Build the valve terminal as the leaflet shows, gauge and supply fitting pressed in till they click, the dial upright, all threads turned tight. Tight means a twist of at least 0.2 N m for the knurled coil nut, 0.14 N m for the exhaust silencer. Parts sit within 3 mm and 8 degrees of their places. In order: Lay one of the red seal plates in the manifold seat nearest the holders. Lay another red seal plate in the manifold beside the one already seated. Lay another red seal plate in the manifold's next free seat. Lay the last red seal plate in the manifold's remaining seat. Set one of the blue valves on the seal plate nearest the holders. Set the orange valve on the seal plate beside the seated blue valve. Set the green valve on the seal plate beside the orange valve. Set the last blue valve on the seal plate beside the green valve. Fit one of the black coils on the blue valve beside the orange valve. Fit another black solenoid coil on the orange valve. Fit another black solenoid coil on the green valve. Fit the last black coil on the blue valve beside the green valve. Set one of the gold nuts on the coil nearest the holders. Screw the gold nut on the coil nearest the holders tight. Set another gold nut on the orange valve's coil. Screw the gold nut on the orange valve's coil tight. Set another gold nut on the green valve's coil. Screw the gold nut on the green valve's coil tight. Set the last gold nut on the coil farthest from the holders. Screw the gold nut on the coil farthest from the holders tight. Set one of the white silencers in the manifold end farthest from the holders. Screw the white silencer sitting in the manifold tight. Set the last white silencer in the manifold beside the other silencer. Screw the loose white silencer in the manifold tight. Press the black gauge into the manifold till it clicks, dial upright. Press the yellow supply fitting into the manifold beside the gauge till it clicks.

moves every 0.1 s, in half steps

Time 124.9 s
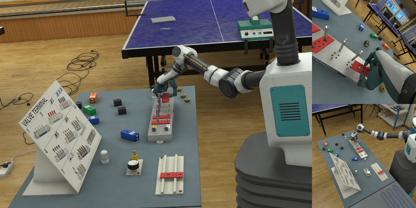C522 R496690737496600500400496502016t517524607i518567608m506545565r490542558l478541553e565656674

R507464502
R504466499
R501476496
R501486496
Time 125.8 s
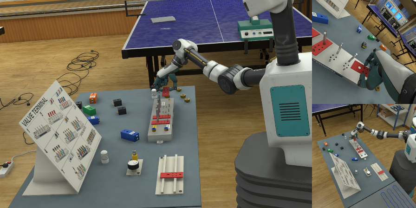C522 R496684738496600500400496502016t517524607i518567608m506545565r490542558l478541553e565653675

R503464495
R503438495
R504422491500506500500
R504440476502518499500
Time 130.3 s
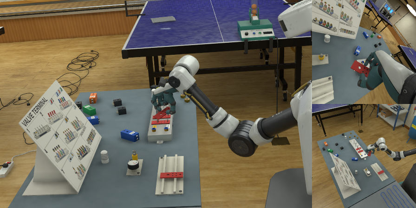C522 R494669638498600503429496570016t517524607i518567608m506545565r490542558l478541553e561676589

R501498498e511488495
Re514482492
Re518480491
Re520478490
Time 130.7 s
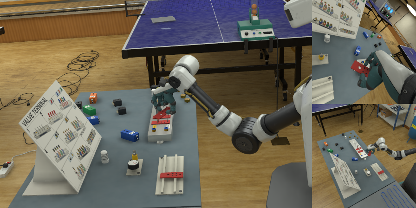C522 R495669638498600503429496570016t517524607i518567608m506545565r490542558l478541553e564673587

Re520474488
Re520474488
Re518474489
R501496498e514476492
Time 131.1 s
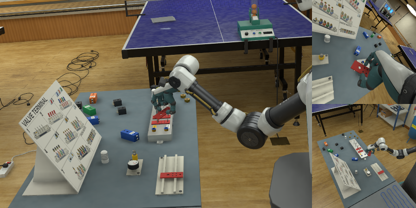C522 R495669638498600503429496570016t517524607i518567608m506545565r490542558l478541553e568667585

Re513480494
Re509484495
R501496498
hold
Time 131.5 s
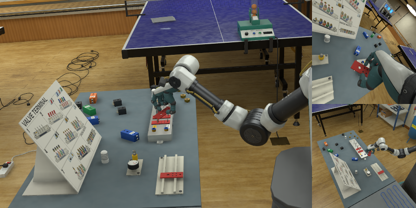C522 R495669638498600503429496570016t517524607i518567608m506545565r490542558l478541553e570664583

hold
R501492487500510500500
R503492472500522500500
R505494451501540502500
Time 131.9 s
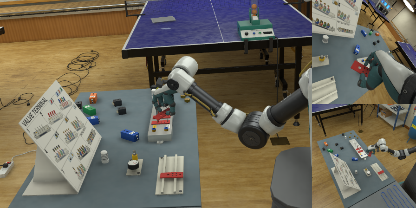C522 R495669634498600503437496578016t517524607i518567608m506545565r490542558l478541553e568665580

R510496435501556502500
R511502427500566500500
R511512425499568498500
R510534429500564500500
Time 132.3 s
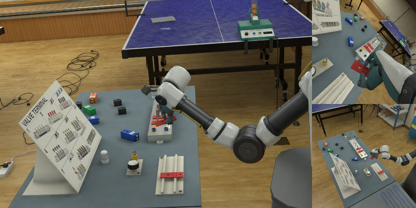C522 R497671619499600504480496598016t517524607i518567608m506545565r490542558l478541553e560668562

R510554437500556500500
R507570459499538498500
R504574476499522498500
R501570489
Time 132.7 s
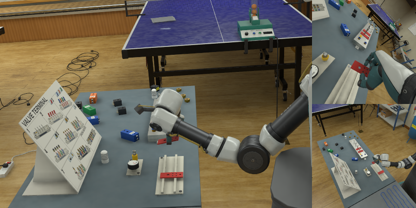C522 R498687611500600504505496600016t517524607i518567608m506545565r490542558l478541553e561671551

R501558496
R501542498
R501524498
R501508498
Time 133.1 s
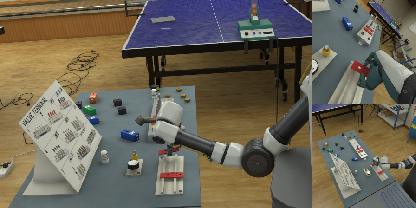C522 R498696611501600504505496600016t517524607i518567608m506545565r490542558l478541553e564674550

hold
hold
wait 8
R499496498
hold
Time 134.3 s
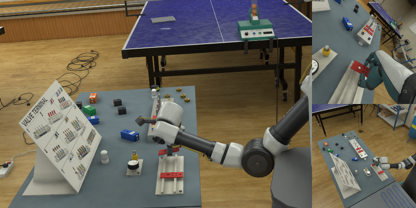C522 R498695611501600504505496600016t517524607i518567608m506545565r490542558l478541553e564674550

hold
hold
R504514499501498502500
R506530500501496502500
R506530500500496500500
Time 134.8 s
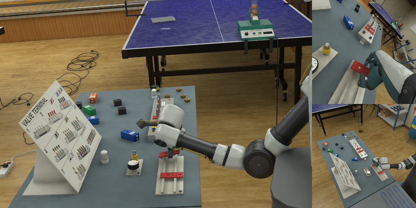C522 R498699612500600504504496600016t517524607i518567608m506545565r490542558l478541553e566675550

R504522499
R503514497
R501508498
hold
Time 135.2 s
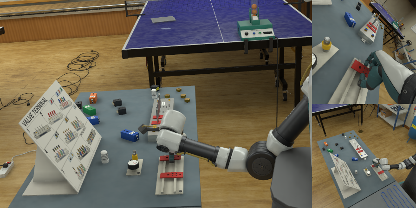C522 R499703612500600504503496600016t517524607i518567608m506545565r490542558l478541553e567676550

R501500498
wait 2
Rt499501499i500497499
Rt500500501i500499500
Rt500498500i500502500
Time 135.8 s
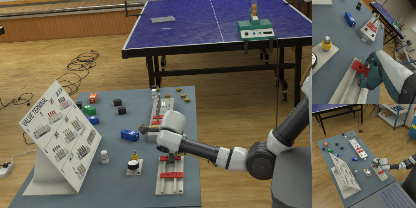C522 R499703612500600504503496600016t517524607i517567608m506545565r490542558l478541553e567676550

Rt500495500i500505500
Rt498492500i499510499m500499502r500500502l500500502
Rt499495500i499507499m500499505r500498503l500500503
Rm500499507r500499506
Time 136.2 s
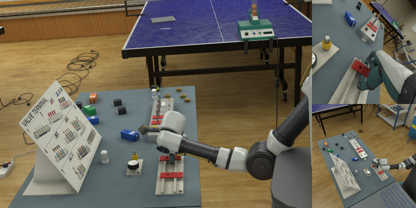C522 R499704612500600504503496600026t516518607i517574608m506544566r490542559l478541553e568676550

Rt500501500m500500506l500500503
R501484498m500500504r500500504
R501466498
R498454499498502501500m500500502r500500502l500500501
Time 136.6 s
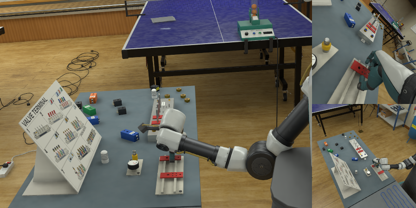C522 R499701612500600504503496600026t516518607i516576608m506543573r490540565l478541557e567676550

R496448499496504501500l501498503
R496456499494504502500
R495468497496504499500l500499501
R499482498
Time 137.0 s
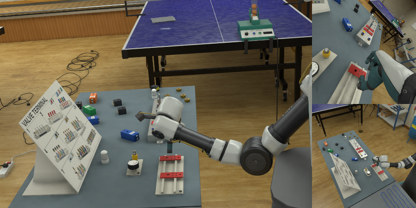C522 R497692612500600501506499600026t516518607i516576608m506543574r490540566l479539560e563673552

R499490498
hold
R501496498
hold
Ri500501502
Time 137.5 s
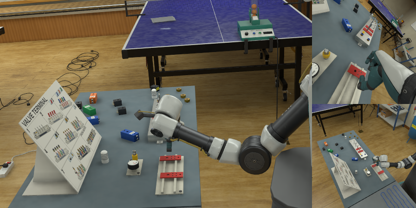C522 R497692612500600501506499600026t516519607i516576608m506543574r490540566l478539559e562672552

Rt501495507i500507510m499501511
Rt502485515i502518516m498512532
Rt501475516i504523514m499540547
Rt500476509i507520506m501559537
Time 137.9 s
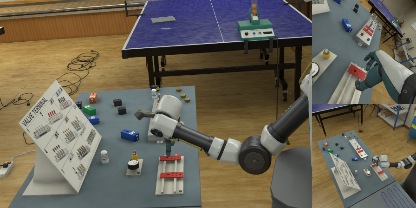C522 R497692612500600501506499600069t517499624i519599625m504566617r490540566l478539559e562672552

Rt499484501m502547518
Rt498493498i504504499m502528502
hold
hold
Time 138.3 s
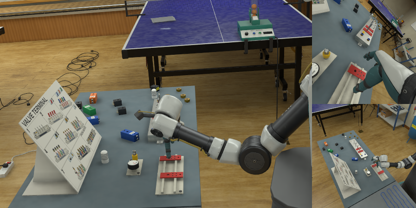C522 R497692612500600501506499600096t515488623i524605624m507606625r490540566l478539559e562672552

Ri500501500
hold
hold
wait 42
R501504498498500501500t500511501i500492501m500493500
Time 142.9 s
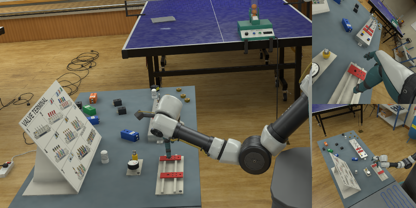C522 R497692612500600500506500600096t515488623i524606624m507606625r490540566l478539559e562672552

R501510498t500518501i500485501m500487500
R501514498t500517501i500486500m500487500
R499512498t500514500i500488500m500487500
R499510498t500513500i500487500m500488500
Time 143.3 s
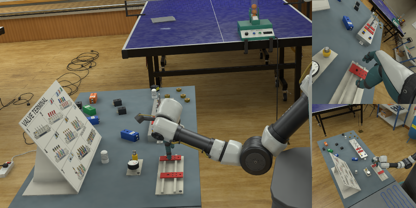C522 R497695612500600500506500600065t515508624i524588625m507589625r490540566l478539559e563673552

R501510498t500512500i500487500m500488500
R501510498500502500500t500504500i500489500m500488500
R501510498t500502500i500495500m500495500
R499508498t500502500i500498500m500495500
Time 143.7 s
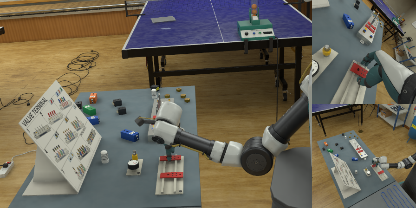C522 R497698612500600500507500600045t515516624i524575625m507578625r490540566l478539559e564673552

R501510498
R502508499i500498500m500498500l501500500
R502508499t500505500i500496500m500497500r500500497l501500498
R501504498t500501500i500499500m500499500r499500500l501500500
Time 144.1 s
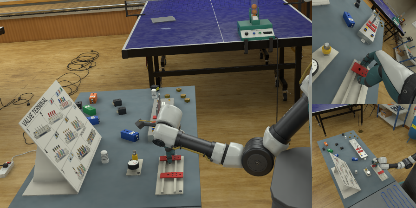C522 R497701612500600500507500600038t515520624i524573625m507574625r490540564l479539558e564674552

R501502496i500501500r500500501l500500501
Rm500501500r500500502
hold
Ri500501500
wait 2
Rt500511500i500489500m500489500
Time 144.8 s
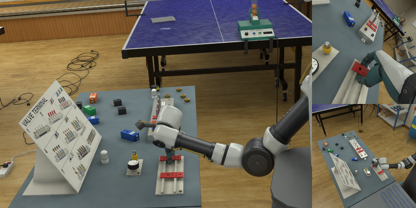C522 R497701612500600500507500600040t515519624i524575625m507575625r490540566l479539560e565674552

hold
Rt500511500i500488500m500488500
Rt500502499i500500499m500500499
Rt501510497i499498498m499498498r500500498l500500498
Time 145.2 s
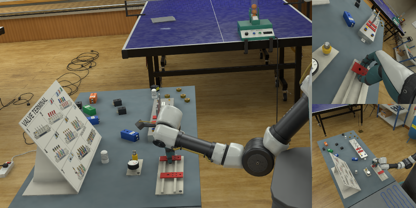C522 R497701612500600500507500600029t515523625i524567626m507568626r490540566l479539560e565674552

Rt502517495i499495498m499495497r500500497
R502492499t502517495i499493498m499493497l501500497
R502480499t501516496i499491498m500491497r500500497
R501462498r500500497l501501498
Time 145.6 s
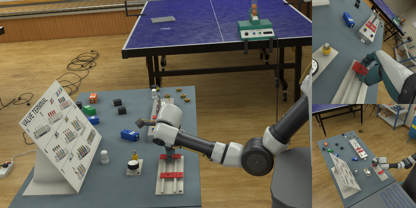C522 R497699612500600500507500600027t516526624i524568625m506568625r490540563l479539557e564674552

R501442498r500500497l501500498
R501426498r500500497l500500498
R501416498
R501416498r500500497l500500498
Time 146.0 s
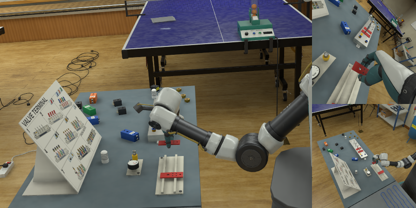C522 R497683612500600500507500600027t515526624i524568625m507568625r490540559l479540554e560670553

R501416498
R503432497r500501498l500501498
R503454497
R501476498
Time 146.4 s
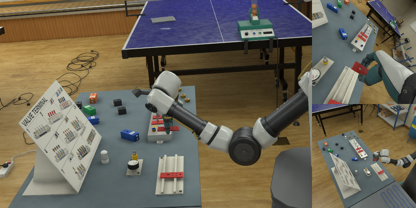C522 R497672612500600499507501600027t515526624i524568625m507568625r491541557l479541552e555665554

Rr499501499l500501499
hold
hold
R501496498r500502499
B500499501
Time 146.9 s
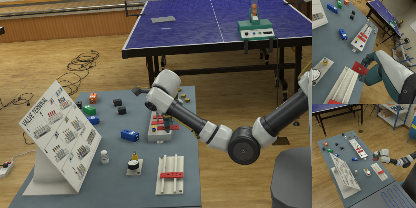C522 R497671612500600499507501600027t515526624i524568625m507568625r490542556l478541551e555665555

B504493508
B510480520
B517467533
B523457543
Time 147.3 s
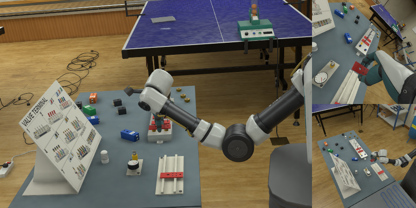C522 R490670612500600500501500600027t515526624i524568625m507568625r490543556l478541551e550665561

B526451549
B526451550
B525455548
B520463539
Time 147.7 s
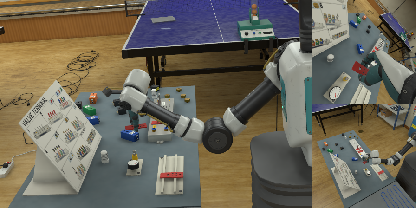C522 R466671620500600499485501599027t515526624i524568625m507568625r490543556l478541551e536665575

B514474527
R506492492501500502500 B507487514
hold
hold
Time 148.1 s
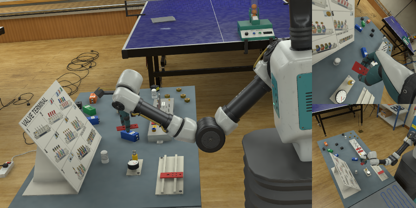C522 R460671619500600499481501598027t515526624i524568625m507568625r490543556l478541551e531665578

hold
hold
hold
hold
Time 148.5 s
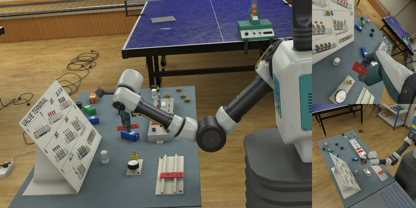C522 R461671620500600499481501598027t515526624i524568625m507568625r490543556l478541551e531665579

hold
hold
R508496514500502500500
R514496536
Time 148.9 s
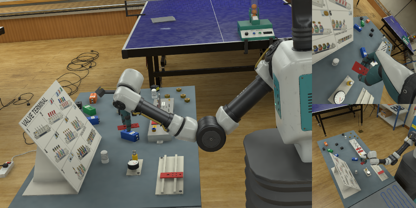C522 R462671622500600499482501598027t515526624i524568625m507568625r490543556l478541551e531665580

R523496568500504500500
R529498594500508500500
R535496609500510500500
R536494612502508499500
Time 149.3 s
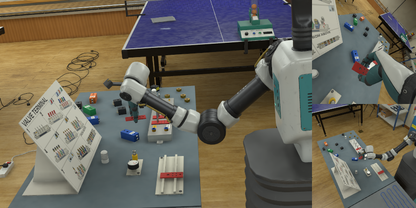C522 R467671640500600499487501599027t515526624i524568625m507568625r490543556l478541551e534666596

R538496612502508499500
R538496612501510502500
R537494614501510502500t500516496m499492498
R536496612502508499500
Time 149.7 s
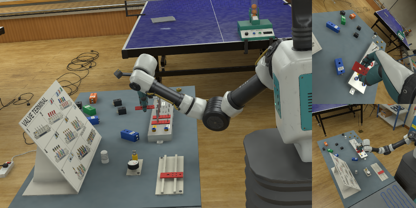C522 R476671668500600499494501600027t515526624i524568625m506568625r490543556l478541551e542664617

R537496614502508499500
R537494614502508499500
R537494614500510500500
R538496612501510502500
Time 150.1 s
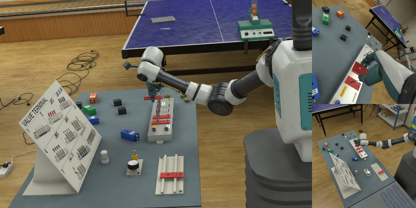C522 R484671693500600499501501600027t514526624i524568625m506568625r490543556l478541551e549657633

R538496612502508501500
R534498605502508499500
R523510568
R510522528502502501500
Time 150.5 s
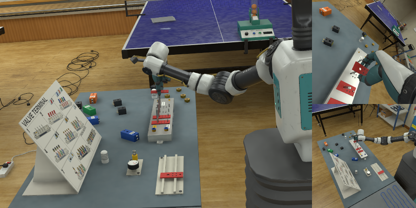C522 R490673712500600499505501600027t514526624i524568625m506568625r490543556l478541551e551649641

R503522503
R501512498
hold
R503498497
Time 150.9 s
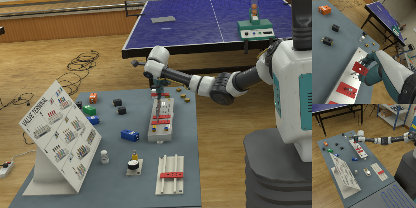C522 R490676712499600500505500600027t514526624i524568625m506568625r490543556l478541551e552650641

hold
hold
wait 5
R504496493500502500500
R505498488
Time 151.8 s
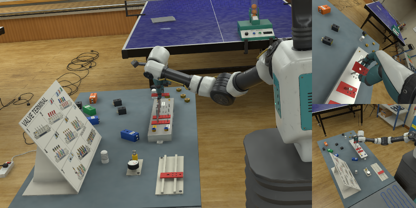C522 R490676712500600500506500600027t514526624i524568625m506568625r490543556l478541551e553650641

R506500490
R503502495
R501504498
R501504498
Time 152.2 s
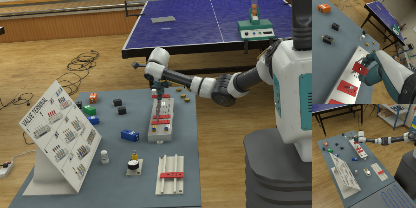C522 R490678711500600500506500600027t514526624i524568625m506568625r490543556l478541551e553651641

R503502497
R503502497
hold
hold
hold
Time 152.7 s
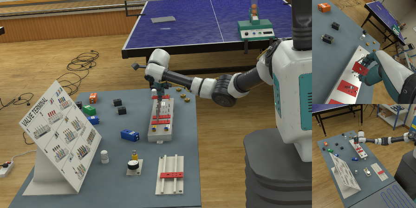C522 R491679711500600500506500600027t514526624i524568625m506568625r490543556l478541551e554652640

Rt502516496m500491496
hold
hold
hold
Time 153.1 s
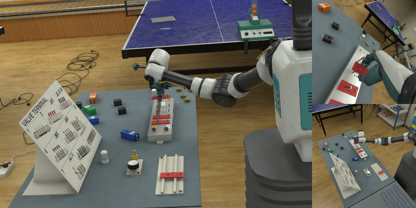C522 R491679711500600500506500600027t515525624i524567625m506567625r490543556l478541551e554652640

R501504498
R501512498499500498500
R501510498
R501500498
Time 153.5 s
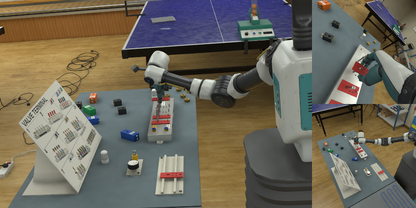C522 R491681711501600500506500600027t515525624i524567625m506567625r490543556l478541551e553652640

hold
hold
hold
hold
hold
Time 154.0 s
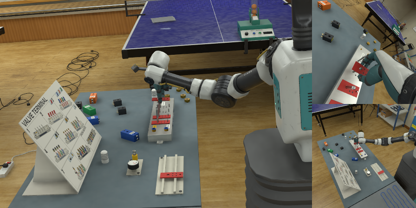C522 R491681711501600500506500600027t515525624i524567625m506567625r490543556l478541551e553652640

R501514498
R501534498
R503542497t501512497m500495499
R502538499t501502499i500500501m500501501
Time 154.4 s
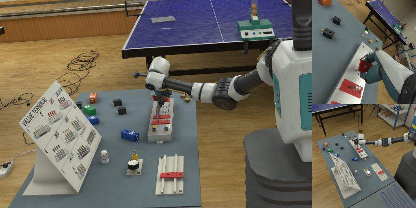C522 R491687711501600500506500600005t516539621i523560623m506560622r490543556l478541551e554654639

R502530499t500498501m500501502
R503522497t500500501i500499501m500499501
R503514495t500503500i500496499m500497500
R503514495t500506499i500495499m500495499
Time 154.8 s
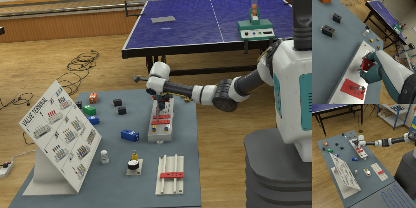C522 R491692711501600501506499600003t516540621i523558624m506559623r490543555l478541551e554655638

Rt501508498i500494499m500494499
R500498500500500500500m500496499
Rt501506498i499495499m500497499
Rt501506498m500497499
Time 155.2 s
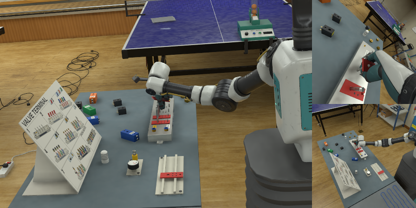C522 R491692711501600502506498600000t515544621i523555624m506554623r490543555l478541551e553655637

hold
Ri500496499
hold
Rt501502500i500497499m500499500
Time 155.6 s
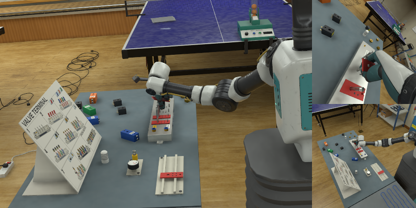C522 R491692711501600502506498600000t515545621i523554624m506553623r490543556l478541551e553655637

Rt501498502i500499500m500500501
Rt501496502i500500501m500501501r500500501
Rm500501501r500499502l500500501
Rt501497501r500499503l501499502
